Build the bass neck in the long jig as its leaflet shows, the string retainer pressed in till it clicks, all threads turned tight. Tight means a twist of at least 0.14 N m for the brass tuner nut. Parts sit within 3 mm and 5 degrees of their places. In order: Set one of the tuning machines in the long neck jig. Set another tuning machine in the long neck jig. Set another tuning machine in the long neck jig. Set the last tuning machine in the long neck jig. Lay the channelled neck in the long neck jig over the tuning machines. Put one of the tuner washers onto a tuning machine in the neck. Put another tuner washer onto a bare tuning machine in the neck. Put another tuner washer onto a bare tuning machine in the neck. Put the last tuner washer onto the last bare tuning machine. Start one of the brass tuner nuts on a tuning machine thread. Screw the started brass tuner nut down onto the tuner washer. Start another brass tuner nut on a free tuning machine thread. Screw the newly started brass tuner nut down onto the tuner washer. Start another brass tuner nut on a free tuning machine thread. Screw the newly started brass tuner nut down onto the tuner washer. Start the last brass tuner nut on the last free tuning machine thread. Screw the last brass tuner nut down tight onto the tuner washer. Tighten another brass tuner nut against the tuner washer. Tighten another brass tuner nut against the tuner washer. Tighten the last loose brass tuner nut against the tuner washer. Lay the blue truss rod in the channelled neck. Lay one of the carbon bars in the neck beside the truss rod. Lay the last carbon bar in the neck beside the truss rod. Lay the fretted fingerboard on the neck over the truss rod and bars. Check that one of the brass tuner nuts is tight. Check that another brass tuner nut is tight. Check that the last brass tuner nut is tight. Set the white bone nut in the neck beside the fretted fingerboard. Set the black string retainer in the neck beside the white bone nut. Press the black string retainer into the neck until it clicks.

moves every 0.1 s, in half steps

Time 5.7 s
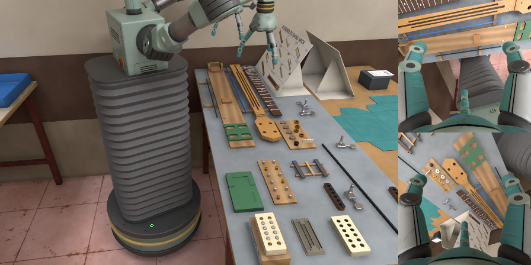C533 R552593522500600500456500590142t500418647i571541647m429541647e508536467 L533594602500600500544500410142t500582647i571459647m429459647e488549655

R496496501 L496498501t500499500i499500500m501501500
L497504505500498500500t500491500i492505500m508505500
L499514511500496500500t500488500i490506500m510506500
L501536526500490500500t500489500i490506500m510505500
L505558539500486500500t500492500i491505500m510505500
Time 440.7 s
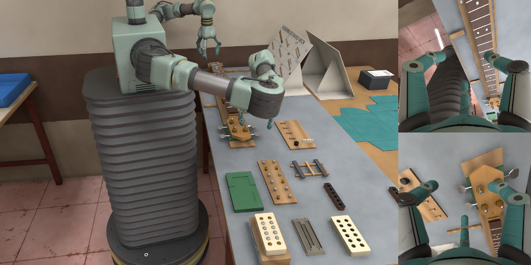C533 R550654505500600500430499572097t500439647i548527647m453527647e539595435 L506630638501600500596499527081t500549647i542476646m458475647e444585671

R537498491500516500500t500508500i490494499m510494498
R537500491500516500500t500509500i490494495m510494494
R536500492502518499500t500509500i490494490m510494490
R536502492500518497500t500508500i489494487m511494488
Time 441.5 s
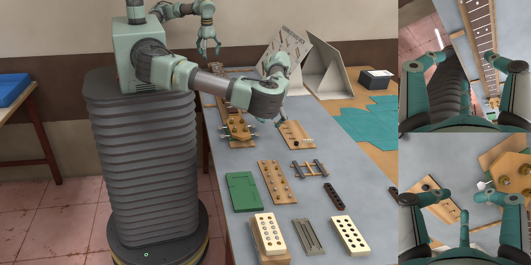C533 R563655503500600501445499583044t500463639i523513633m477513633e539595436 L506630638501600500596499527081t500549647i542476646m458475647e444585671

R536502492500518500500t500509496i495498500m505497500
R537502491500518500500t500507499i495497500m505497500
R537504491500518500500t500505499
R537504491500516500500t500504500
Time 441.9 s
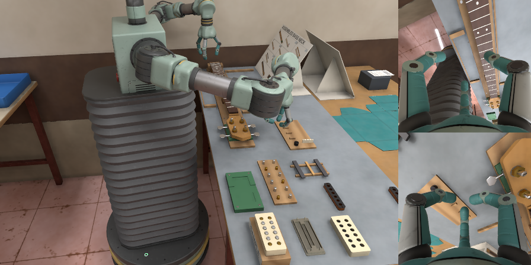C533 R570655502500600500454499589025t500474633i516509633m485509633e540596438 L506630638501600500596499527081t500549647i542476646m458475647e444585671

R536504492500516500500t500507500
R536504492500516500500t500506500
R535504491502516499500t500503499m500500499
R535504491500518497500t500502498i496498497m503498497
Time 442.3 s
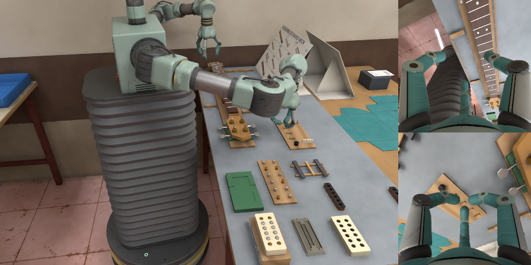C533 R577657500499600501464499593018t500482633i514508633m486508633e540596440 L506630638501600500596499527081t500549647i542476646m458475647e444585671

R535506491499518498500t500502500i500500499m500501500
R536506492500516500500m499501501
R537506491500516500500i502501501
R536506492502516499500
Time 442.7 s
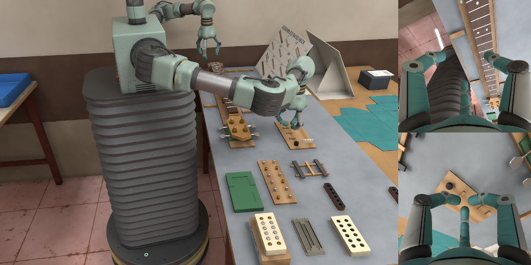C533 R583658499499600501473499596016t500484633i514508632m486508633e541597442 L506630638501600500596499527081t500549647i542476646m458475647e444585671

R536506492500516500500
R536506492500516500500
R536506492500516500500
R536508492500518497500
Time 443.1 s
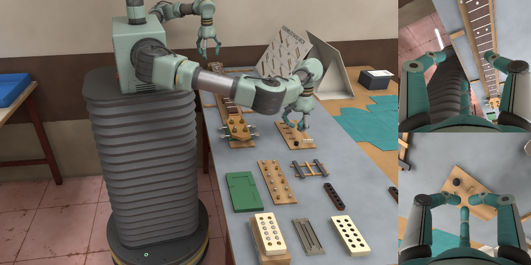C533 R590659498499600501483499598017t500484633i514508632m486508633e542598445 L506630638501600500596499527081t500549647i542476646m458475647e444585671

R535510491499518498500
R535510491500516500500
R533510492500516500500
R532514493502514499500
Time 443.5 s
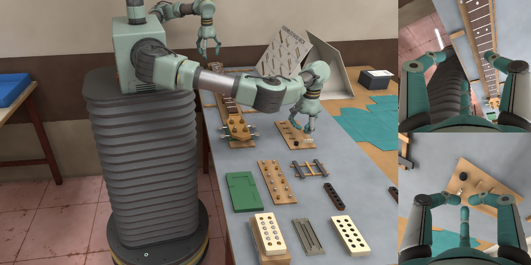C533 R596662497499600501493499600017t500484633i514508632m486508633e544598449 L506630638501600500596499527081t500549647i542476646m458475647e444585671

R527518495502514499500
R519522494500510500500
R512524495
hold
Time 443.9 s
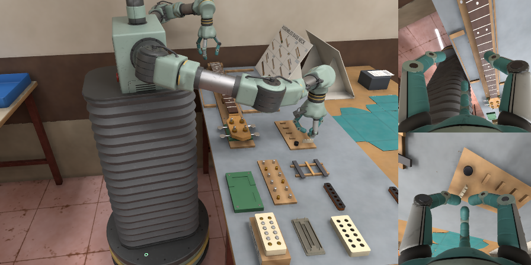C533 R601665496499600501499499600017t500484633i514508632m486508633e544600453 L506630638501600500596499527081t500549647i542476646m458475647e444585671

R500508497
hold
hold
R497510497500500497500
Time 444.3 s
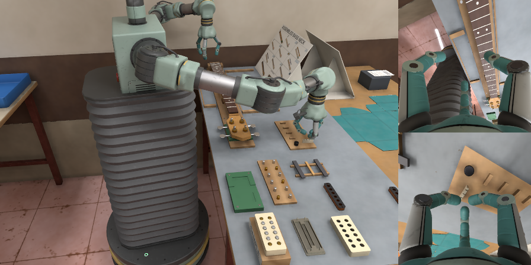C533 R601667496499600501499499600017t500484633i514508632m486508633e544601454 L506630638501600500596499527081t500549647i542476646m458475647e444585671

R497522497
R496532495
R497530497
R496520498
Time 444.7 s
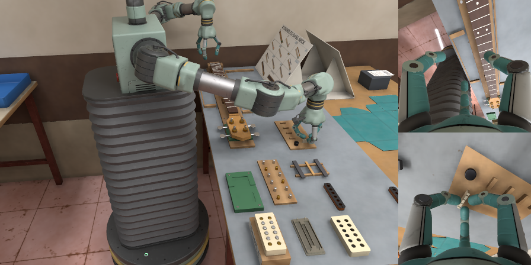C533 R601672496500600501499499600017t500484633i514508632m486508633e544604454 L506630638501600500596499527081t500549647i542476646m458475647e444585671

hold
hold
R499498498t500504500i497498500m504498500
Rt500505500i496498500m504497500
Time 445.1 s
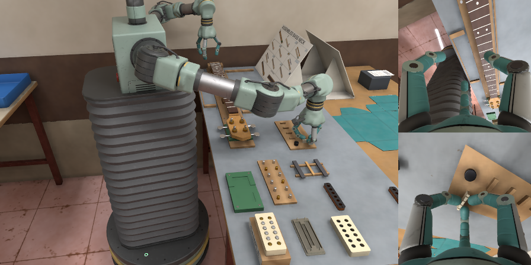C533 R601673496501600501499499600013t500486633i513507632m488508633e544605454 L506630638501600500596499527081t500549647i542476646m458475647e444585671

Rt500505500i496498500m505497500
Rt500505500i496498500m505497500
Rt500499500i496497500m505497500
Ri496497500m505496499
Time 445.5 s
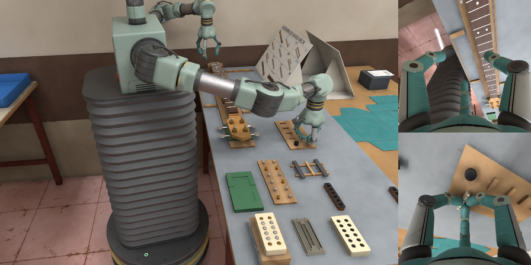C533 R601673496501600501499499600006t500487633i509506633m492506634e544605454 L506630638501600500596499527081t500549647i542476646m458475647e444585671

Ri495497499m505496498
Ri495497499
Rt500504498i497498498m504497497
Rt500506496i495497495m507496494
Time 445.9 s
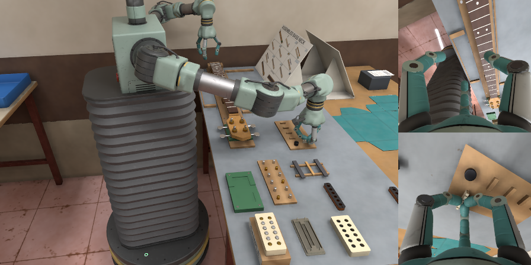C533 R601673496501600501499499600003t500486633i507504633m493504634e544605454 L506630638501600500596499527081t500549647i542476646m458475647e444585671

Rt500508495i493496493m509495492
Rt500507496
Ri493495494
hold
Rt500507496
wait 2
R497490497
R496480498
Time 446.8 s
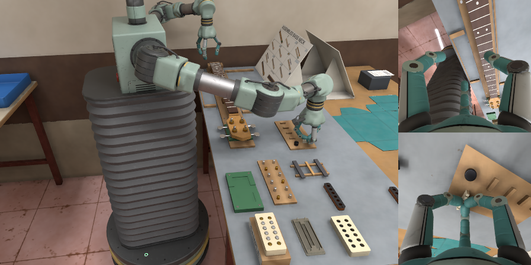C533 R601673496500600501499499600002t500488632i506505632m494504633e544605454 L506630638501600500596499527081t500549647i542476646m458475647e444585671

R487466503500490500500
R478458511502474499500
R457458524502444499500
R437464537502418499500
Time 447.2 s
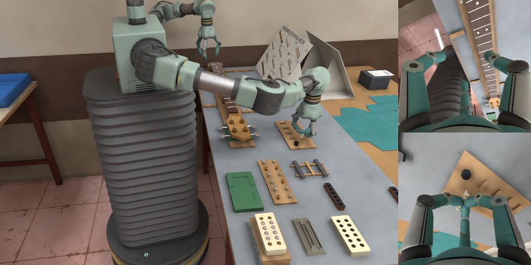C533 R598667498501600501486499599002t500488632i506505632m494504633e544601451 L506630638501600500596499527081t500549647i542476646m458475647e444585671

R419470547502396499500
R413472550503386497500
R410476552503382497500
R407478552503380497500
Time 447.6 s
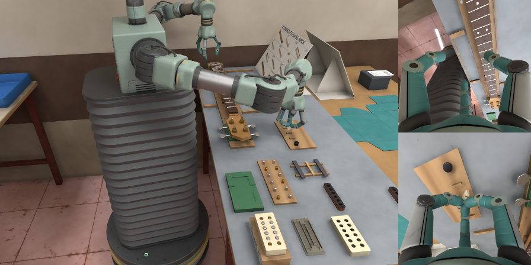C533 R582662508502600503424499565002t500488632i506505632m494504633e543597447 L506630638501600500596499527081t500549647i542476646m458475647e444585671

R407482555503380497500
R409482554503380497500
R409484554503380495500
R409484554503380495500
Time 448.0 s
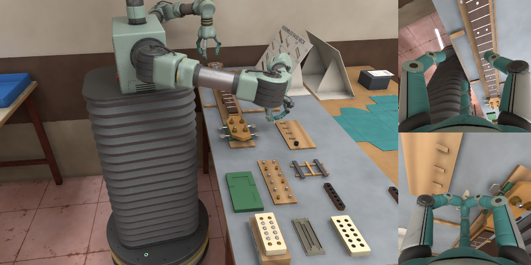C533 R567659517501600505400501499002t500488632i506505632m494504633e544594447 L506630638501600500596499527081t500549647i542476646m458475647e444585671

R409486554505380493500
R410488552503380495500
R410488552503380492500
R407490552503380492500
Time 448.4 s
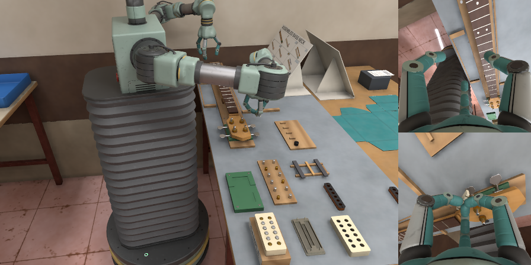C533 R552658527501600508426506434002t500488632i506505632m494504633e545590452 L506630638501600500596499527081t500549647i542476646m458475647e444585671

R407492552505380490500
R410496552505382490500
R418500549505392490500
R429506541503406492500
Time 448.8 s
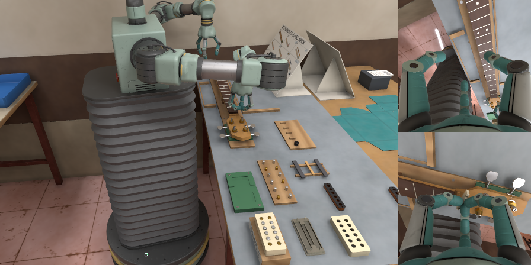C533 R537657536501599511484511402002t500488632i506505632m494504633e547587460 L506630638501600500596499527081t500549647i542476646m458475647e444585671

R449516527502434493500
R469522514502460496500
R486518505
hold
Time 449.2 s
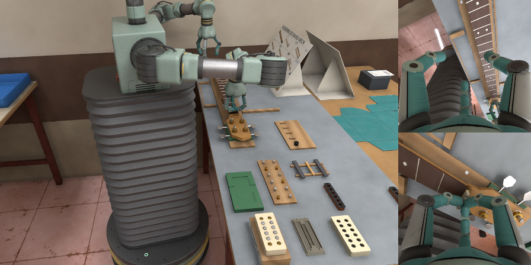C533 R532661539501599511509511401002t500488632i506505632m494504633e548587466 L506630638501600500596499527081t500549647i542476646m458475647e445585671

hold
R497498497500500500500
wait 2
R502502496503500503500
R503508495505500503500
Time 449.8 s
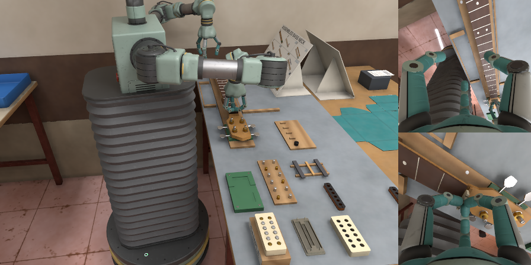C533 R532661539500599512509512401002t500488632i506505632m494504633e548588466 L506630638501600500596499527081t500549647i542476646m458475647e445585671

R503510495
R502510496
R500506500
R498506501
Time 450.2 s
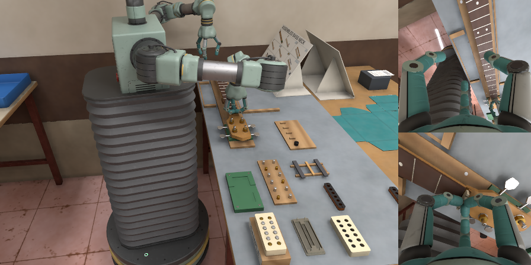C533 R532663539499599514509514401002t500488632i506505632m494504633e548590464 L506630638501600500596499527081t500549647i542476646m458475647e445585671

R497506503
R497506500
R499504498497500500500
R499500496492500499500
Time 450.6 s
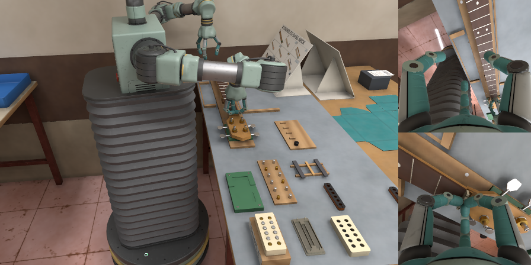C533 R532664539499599513509513401002t500488632i506505632m494504633e548591465 L506630638501600500596499527081t500549647i542476646m458475647e445585671

R499498498480500499500
R497498503473500497500
R497498503476500497500
hold
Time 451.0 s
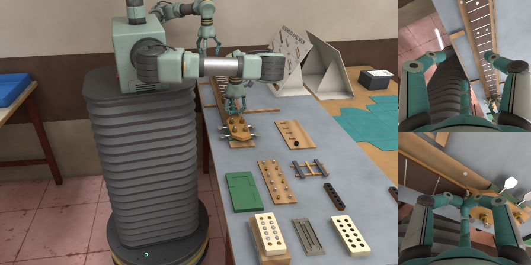C533 R532665540500600499509499400002t500488633i506505632m494504633e548587473 L506630638501600500596499527081t500549647i542476646m458475647e445585671

hold
hold
hold
hold
